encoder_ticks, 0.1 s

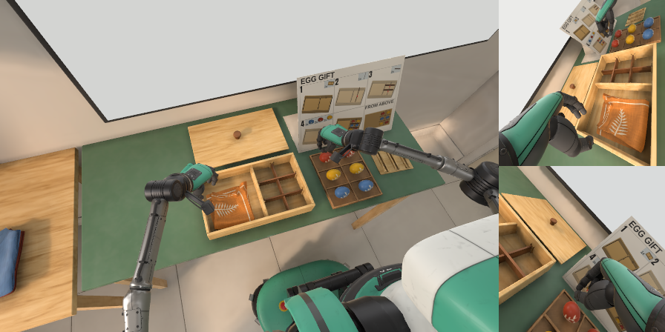R joints 61 43 -64 108 38 -67 45, 545 -90 116, 7 1 -100, 95 29 7, 0, tips 15 40 124, 17 54 126, 6 44 74, -10 40 66, -21 39 60. L joints 56 83 -51 105 102 -57 -29, 481 338 172, 0 0 -100, -72 70 1, 42, tips 15 -18 124, 24 -75 125, 7 -75 125, -10 -40 66, -21 -39 60. Torso joints 256. Base. Camera 157 303 909, 44 -14 -89, -28 -96 1
2747,2535,1314,3279,2479,1283,2558,0,15,40,124,17,54,126,6,44,74,-10,40,66,-21,39,60,2680,2990,1473,3243,3204,1402,1723,42,15,-18,124,24,-75,125,7,-75,125,-10,-40,66,-21,-39,60,256,0,0,2048

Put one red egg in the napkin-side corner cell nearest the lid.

2739,2540,1317,3283,2459,1269,2590,9,15,27,124,15,67,126,6,44,74,-10,40,66,-21,39,60,2680,2990,1473,3243,3204,1402,1724,42,15,-18,124,24,-75,125,7,-75,125,-10,-40,66,-21,-39,60,256,0,0,2048
